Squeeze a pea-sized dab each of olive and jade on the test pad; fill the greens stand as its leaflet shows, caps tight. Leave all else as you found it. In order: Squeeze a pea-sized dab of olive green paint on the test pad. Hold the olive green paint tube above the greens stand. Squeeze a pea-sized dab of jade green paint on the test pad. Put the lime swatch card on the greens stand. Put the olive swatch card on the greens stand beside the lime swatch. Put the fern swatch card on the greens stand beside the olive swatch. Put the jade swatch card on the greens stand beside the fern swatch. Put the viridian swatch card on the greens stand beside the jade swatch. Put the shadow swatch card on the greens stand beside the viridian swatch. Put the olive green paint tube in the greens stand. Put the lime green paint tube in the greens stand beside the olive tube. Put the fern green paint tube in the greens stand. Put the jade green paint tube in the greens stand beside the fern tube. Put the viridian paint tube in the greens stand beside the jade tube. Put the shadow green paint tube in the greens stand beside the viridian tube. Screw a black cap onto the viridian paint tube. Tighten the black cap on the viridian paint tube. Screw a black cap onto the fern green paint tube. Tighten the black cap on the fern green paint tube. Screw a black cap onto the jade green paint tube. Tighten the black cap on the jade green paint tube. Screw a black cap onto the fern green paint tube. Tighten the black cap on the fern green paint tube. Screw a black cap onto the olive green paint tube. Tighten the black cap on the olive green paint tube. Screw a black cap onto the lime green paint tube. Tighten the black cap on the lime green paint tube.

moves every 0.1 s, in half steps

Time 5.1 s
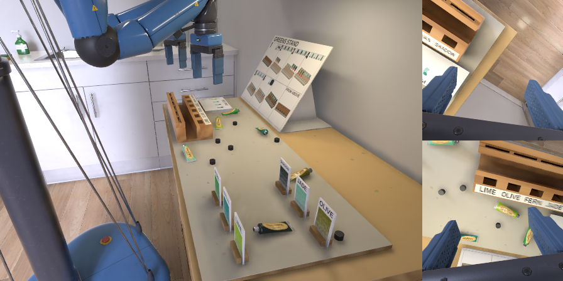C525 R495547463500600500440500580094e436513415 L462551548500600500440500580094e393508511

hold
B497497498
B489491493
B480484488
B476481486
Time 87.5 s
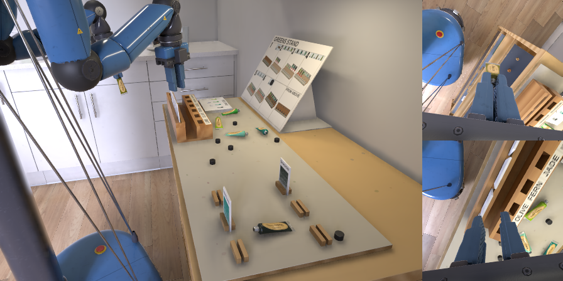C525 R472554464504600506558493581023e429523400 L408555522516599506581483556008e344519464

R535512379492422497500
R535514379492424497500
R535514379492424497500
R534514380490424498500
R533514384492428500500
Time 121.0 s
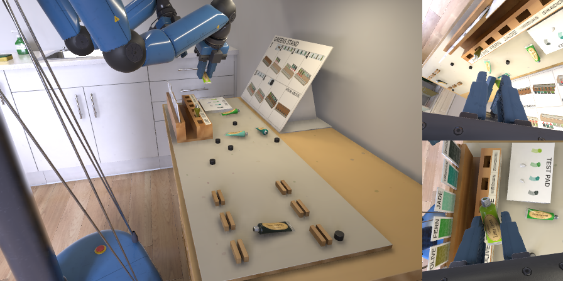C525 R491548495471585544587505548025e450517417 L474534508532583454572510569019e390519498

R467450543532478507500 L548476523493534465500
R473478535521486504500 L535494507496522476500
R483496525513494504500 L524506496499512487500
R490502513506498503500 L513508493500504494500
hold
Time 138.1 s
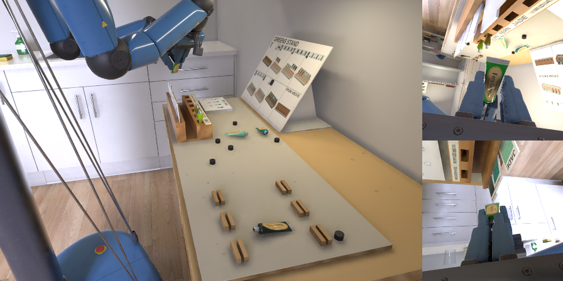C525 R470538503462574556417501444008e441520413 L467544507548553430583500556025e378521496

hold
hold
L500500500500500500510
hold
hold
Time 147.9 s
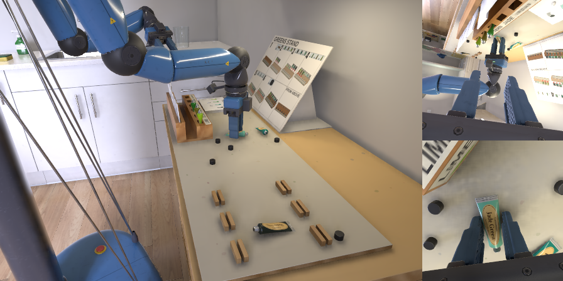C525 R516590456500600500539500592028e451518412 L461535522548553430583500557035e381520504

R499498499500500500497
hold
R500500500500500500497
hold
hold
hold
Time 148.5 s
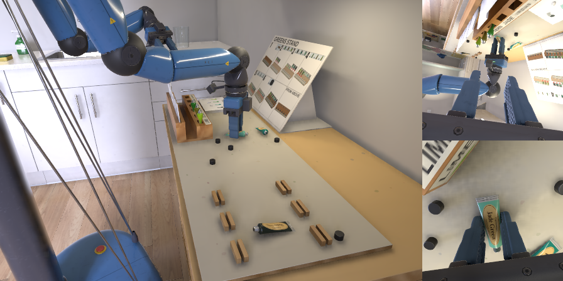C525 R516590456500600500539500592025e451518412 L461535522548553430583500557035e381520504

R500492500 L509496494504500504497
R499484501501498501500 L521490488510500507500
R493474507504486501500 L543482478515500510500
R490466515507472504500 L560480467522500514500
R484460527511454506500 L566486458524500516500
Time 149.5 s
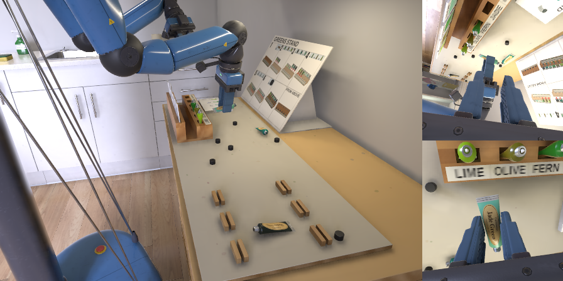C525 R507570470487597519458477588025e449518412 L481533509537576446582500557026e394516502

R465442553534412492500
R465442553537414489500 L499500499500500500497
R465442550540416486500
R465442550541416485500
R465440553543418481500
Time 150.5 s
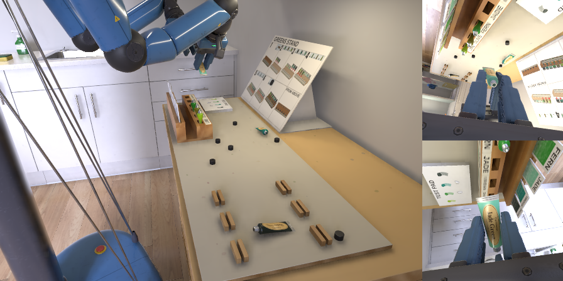C525 R488543498465578552413494451025e450517417 L481533509537576446582500557020e394516502

R481508527513482493500
R491508514506494497500
R496504504501498499500
hold
hold
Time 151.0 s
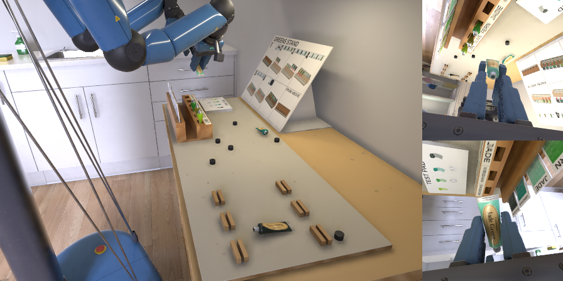C525 R485545502464577553418500443025e450517418 L481533509537576446582500557020e394516502

hold
L503504497499500499500
L506510494497500500500
L507516490
L509518486499500499500
L506514489
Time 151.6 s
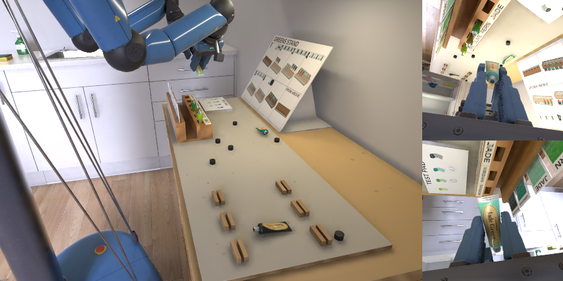C525 R485545502464577553418500443025e450517418 L482537507537575445582501557020e394517501

L503506494
L501502499
hold
hold
L500500500500500500480
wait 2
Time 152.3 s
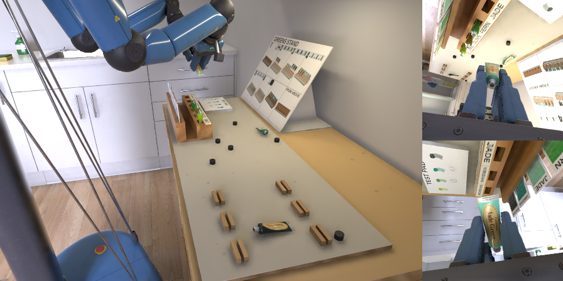C525 R485545502464577553418500443025e450517418 L483538506538574445582500557020e394517501

hold
hold
hold
R500500500
hold
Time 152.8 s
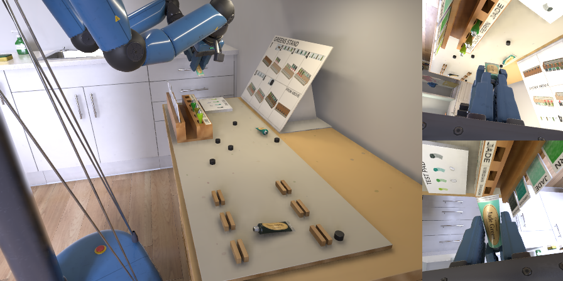C525 R485545502464577553418500443025e450517418 L483538506538574445582500557008e394517501

hold
R500500500500500500510
hold
hold
L499498499
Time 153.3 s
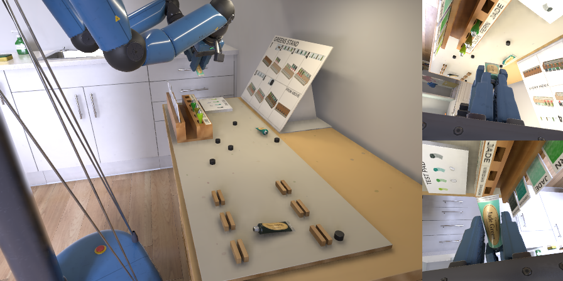C525 R485545502464577553418500443033e450517418 L483538506538575445582500557008e394517501

hold
hold
hold
hold
R503492494
R506486489
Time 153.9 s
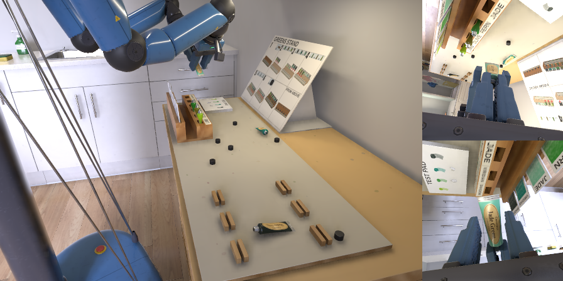C525 R486544502464577553418500443035e450517418 L483538506538574445582500557008e394517501

R514482480497502500500
R527484471493504499500 L500500500500498503500
R540502464489506497500 L499504499500492511500
R551524458482510496497 L496508496500484520500
R567546448472514494500 L492516494502470531500
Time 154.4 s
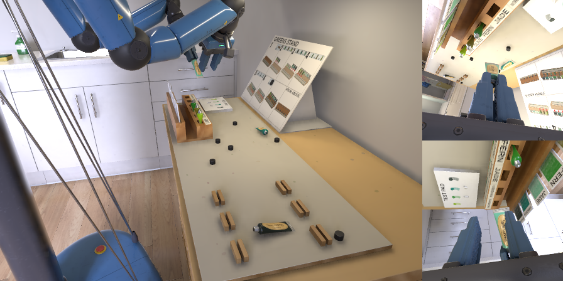C525 R496545492469583546414496449035e453516417 L482539506534578448576509564008e395517500

R579558440466518491500 L490522493502458542500
R583564436466520488500 L490528490504446550500
R586566433465522487500 L490532490508438554500
R587566435466522485500 L489536489512434552500
R587566435468522484500 L490538490515432547500
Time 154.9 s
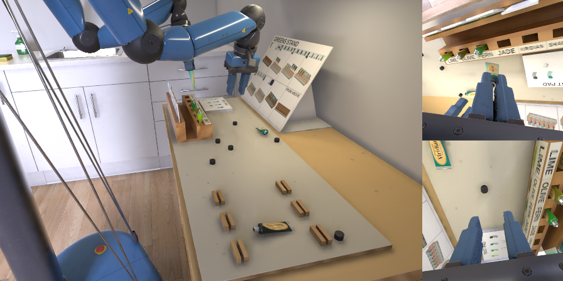C525 R517561477483595524406492467032e461513418 L480547503518592466528528592008e397516496

R584564435469522483500 L493542493515438538500
R580558439469522483500 L494542494514446531500
R564548451475518486500 L496538496511460520500
R549536464483514488500 L497530497508476511500
R529522478490508490500 L497518500503488506500
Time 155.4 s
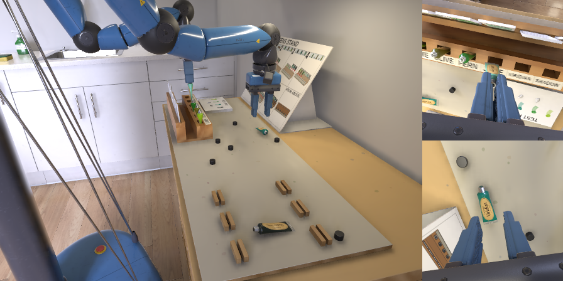C525 R537577461498600502401498486032e469508420 L478558502504598483479517596008e399516493

R514510489494504494500
L497500500500500500500
hold
hold
hold
R501508501 L500500500
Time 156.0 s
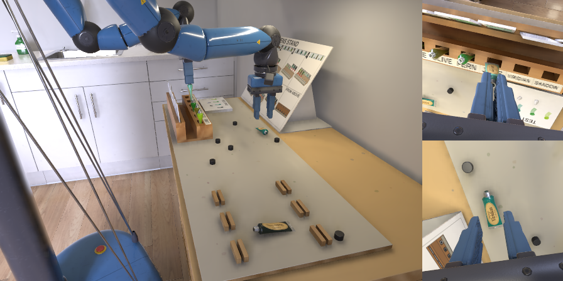C525 R538577461500600500401500487032e470508421 L478558502504598483478517596008e399516493

R500518503500498500500 L500504500501500499500
R501530504500496500500 L500510500503500500500
R501540504500496500500 L500512500
R501538504 L500510503
R500534503501498499497 L500508503503500500500
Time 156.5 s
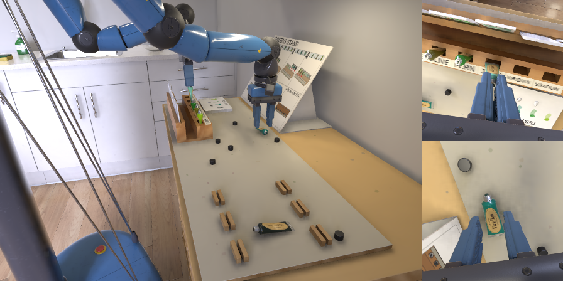C525 R538586462499600500401499485032e472505423 L478561502504599484478516596008e399516493

R500524500 L500508497510500502500
R500514500 L502510490517500503500
R500506500500500500497 L502514487521500504500
L503518486520500503500
R500500500500500500497 L502524490513500502500
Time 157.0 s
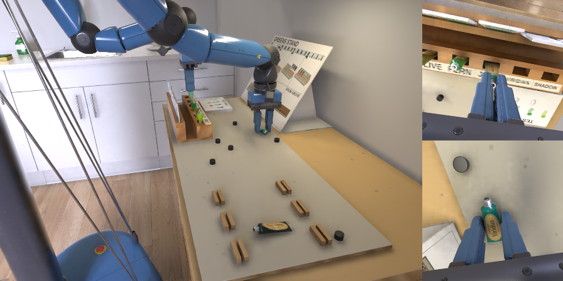C525 R538590462500600500401500484026e474504423 L479565500501600499478501597008e399516489

L500528497
L500526500501500501500
L500518500
L500510500
hold
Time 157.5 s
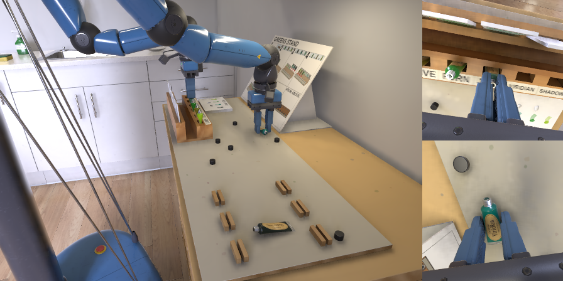C525 R538590462500600500401500484025e474504423 L479570499500600502478499597008e399516488

hold
hold
R500494500 L500498500500500500515
R496486501500504500500 L500498500500500500511
R486472508503514503500
R472462517504526507500
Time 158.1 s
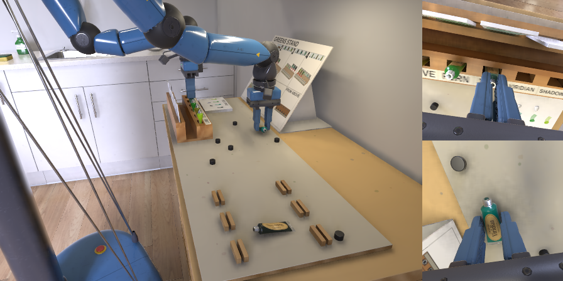C525 R537587463499600501401499489025e471506422 L479570500500600501478499597016e399516488

R453456529504546513500
R436452540507564518500
R422446549507576524500 L497490500499502499500
R413440554504584530500 L494478503497504497500
R410436557500588534500 L489464508494512491500
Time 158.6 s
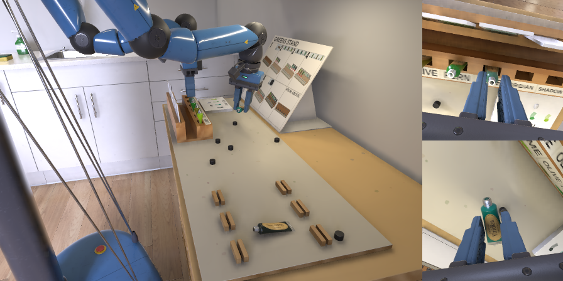C525 R522574472487599510410484540025e463511421 L479569500501600501479499598019e399517489

R409436558497588537500 L480452514490522484500
R406438558492586538500 L467438521486534474500
R407438557490584541500 L457428528485542467500
R409436558487584544500 L450420532485548462500
R409436558484582546500 L450414535486552455500
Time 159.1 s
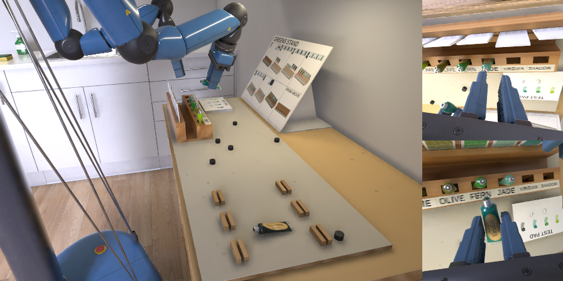C525 R497557488467592523476468592025e456514422 L471553505521597487508512599019e384521491

R409438558481578546500 L450416535489550452500
R413444557480574548500 L454422531492546452500
R417460553481562544500 L467442521498538458500
R429478547483548537500 L483466511499530465500
R446496536488530525500 L499488501499520476500
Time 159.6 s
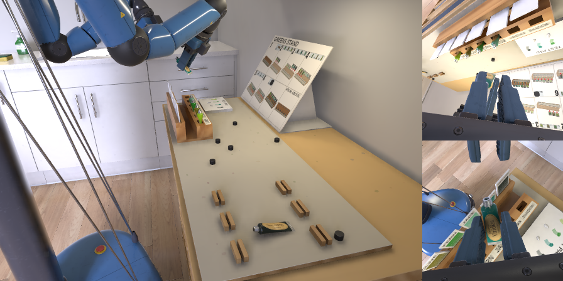C525 R471543504451579535551494586025e450515424 L459533513551578464554503584019e372523490

R464508524494516514500 L506502497500510489500
R483508514499508507500 L506506494
R494504506
L501502499499500499500
L500500500
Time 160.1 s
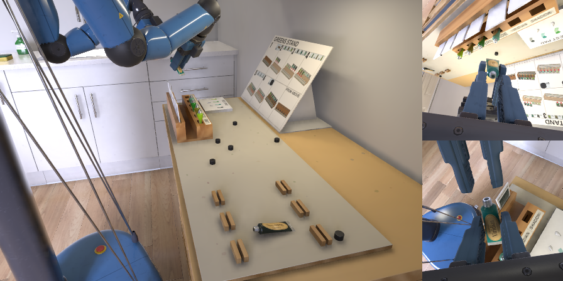C525 R467545507448577537558500581025e448515424 L460533512553575462558500581019e372523490

L499500501500500500500
hold
hold
L504504496
L507510493501500501500
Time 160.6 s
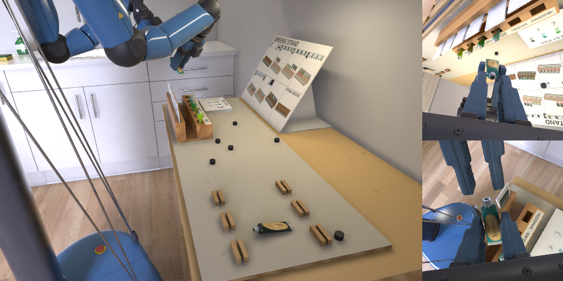C525 R466545507448577537558500581025e448515424 L460534512553576462558500581019e372523490

L510514490
L513516490
L510514493
L504508496
L501502499
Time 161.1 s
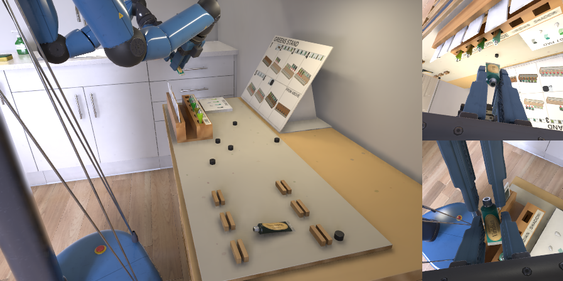C525 R467545507448577537558500581025e448515424 L463537510553576462558500581019e371523489

hold
L500498500500500500481
hold
hold
L500500500
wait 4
R500498500500500500510
hold
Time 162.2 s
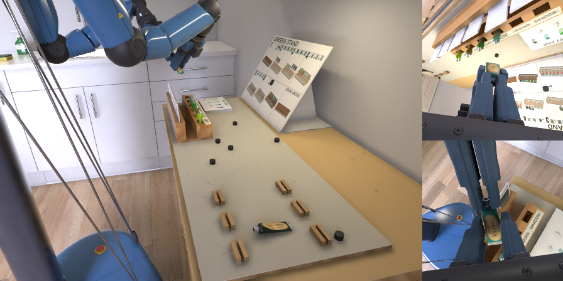C525 R467545507448577537558500581025e448515424 L463537510553576462558500581008e372523489

hold
hold
hold
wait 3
R504494496
R509486492
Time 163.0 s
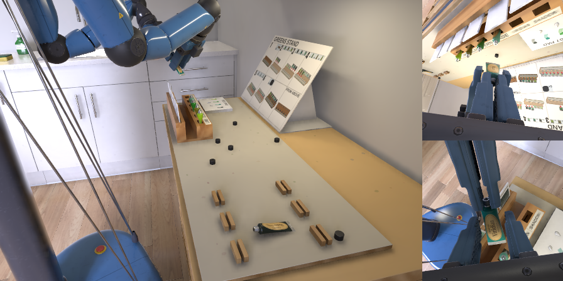C525 R467544507448577537558500581035e449515424 L463538510553576462558500581008e372523489

R517480480504500496500
R524478468511498492500 L500500500500498503500
R526490449514494486500 L504504501498492510500
R528504431516492482497 L508510503496486518500
R532518410513490476500 L514518506494476531500
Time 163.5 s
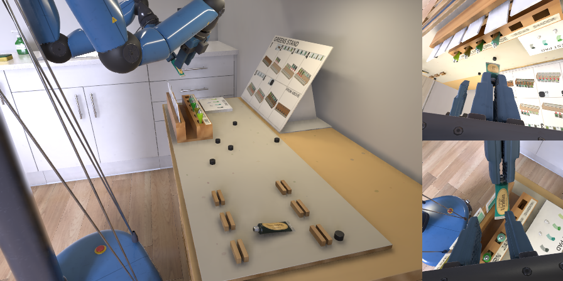C525 R473541496454578543554486583035e446518416 L464539511549579464553506584008e374523490

R537526394509488472500 L520526509494466542500
R540530386505488470500 L528534512497456551500
R540530383502488470500 L532540513498450555500
R540530383498486472500 L532542513501448552500
R540530383495486472500 L528546512505450548500
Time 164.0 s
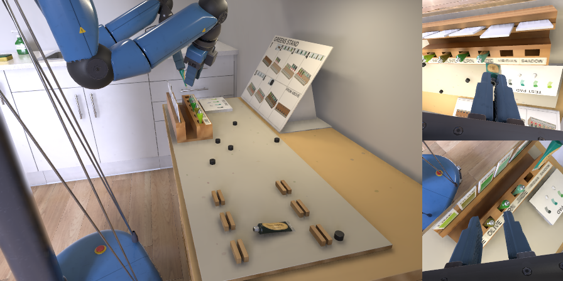C525 R484548465472586543538469587032e435523401 L471549514521595475507524597008e390519496

R540530383492486472500 L521546510508458537500
R538530382489486472500 L515540507508470526500
R538530382488486473500 L510528504504482513500
R541530382485486476500 L503514503501492504500
R541530382482486479500 L499506501500498503500
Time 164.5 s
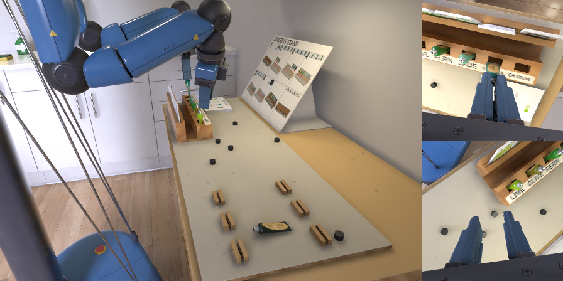C525 R494556436488593535520468593032e426523395 L475558515505598483478518596008e399515497

R541530382479486481500 L500502500
R541530382479486484500
R541530382479484487500
R541530382480484491500
R541530382482484496500
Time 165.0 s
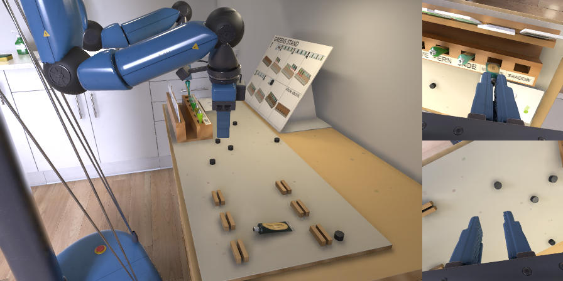C525 R504564404498598518503483598032e428523395 L475558516504598483478517596008e399515497

R544528382483482497500
R542528380484482498500
R542530380487482501500
R541530382491480503500
R540526389493482501500
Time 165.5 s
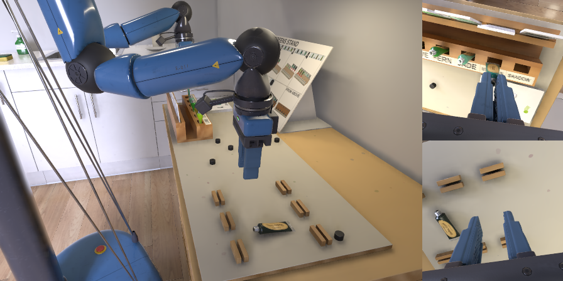C525 R517573369497600505484494599032e443521390 L475558516504598483478517596008e399515497

R537522397492484497500
R529518418493486493500
R521514441494490494500
R513506468
R506500486497498497500
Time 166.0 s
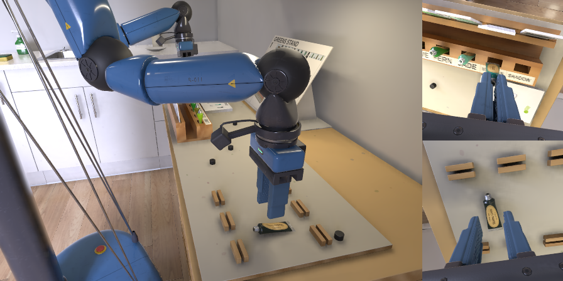C525 R523577350499600501474499596032e451519383 L475558515504598483478517596008e399515497

R503500497
hold
hold
hold
R501508501 L500502500
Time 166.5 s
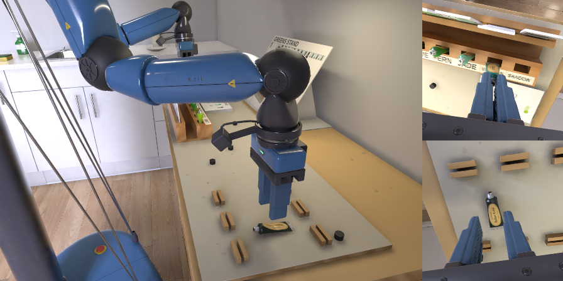C525 R524577349500600500473500596032e451519383 L475558516504598483478517596008e399515497

R504518501 L500506500499500499500
R506530503 L499510501
R507538504 L499512501
R506538503500502500500 L499510501
R504534501500502500497 L499508501503500500500
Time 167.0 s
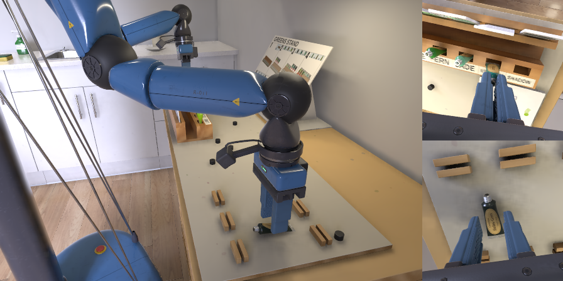C525 R525587350500600500474500597032e453518383 L475561516504598483478518596008e399515497

R501524499 L500508497510500502500
R500516500 L503510492517500503500
L503514486521500504500
L503518486520500506500
R499500499500500500497 L502524490513500504500
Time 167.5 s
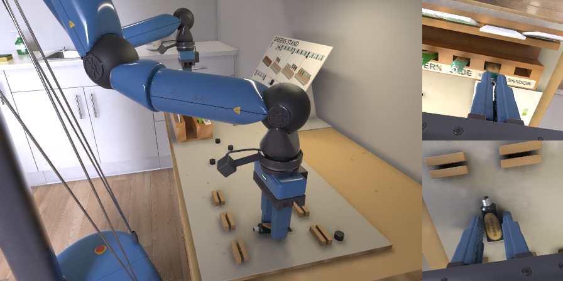C525 R525590350500600500474500597029e454518382 L476565513501600497478503597008e399516494

L500528497506500500500
R500500500500500500497 L499526501
L500518500
L500510500
hold
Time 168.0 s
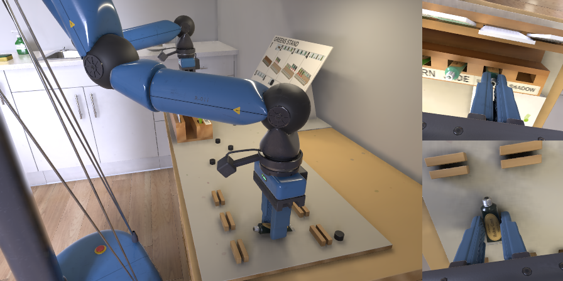C525 R525590350500600500474500597025e454518382 L476570513501600500478501598008e398516493

hold
R499492501 L500500500500500500515
R499486504 L500500500500500500511
R496478518501504501500
R493470535506510503500
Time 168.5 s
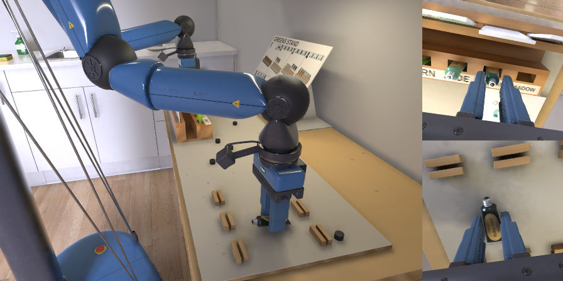C525 R525586353499600501476499597025e452518383 L476570513501600500478500598021e398516493

R487466561508516506500
R482466585508522509500 L499496499
R479464602510526510500 L499488499
R475460614514528511500 L501480499496504499500
R476460619514530511500 L504468496492516494500
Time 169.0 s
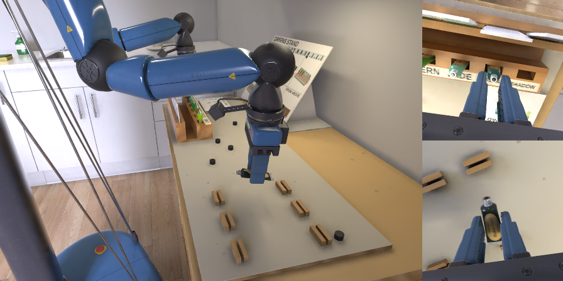C525 R519576378493599511499488599025e447521390 L476567513502600497481503598019e398516493

R476460619513532510500 L509454492489528489500
R473460618514530509500 L513444485483542483500
R473458618515530507500 L517436480478554477500
R475458620515530510500 L520428478476562467500
R475458620517528512500 L520422478476564462500
